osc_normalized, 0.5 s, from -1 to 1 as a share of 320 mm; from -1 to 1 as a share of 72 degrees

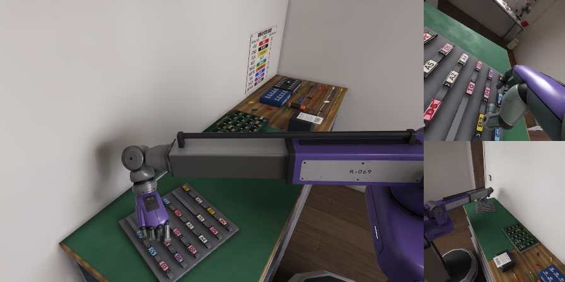R 681 252 43, 3 3 -100, -76 65 0, 18, tips 17 22 105, 17 74 105, 6 36 87, -9 31 78, -18 32 70. Base. Camera 393 607 654, 30 -78 -55, -93 -37 2

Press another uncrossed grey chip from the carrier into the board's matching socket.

[0.017, 0.109, -0.051, 0.004, 0.002, 0.149, 0.61, 0.000, 0.000, 0.000, 0.000, 0.000, 0.000, 0.000, 0.000, 0.000, 0.000, 0.000, 0.000, 0.000, 0.000, 0.000, 0.000, 0.000, 0.000]
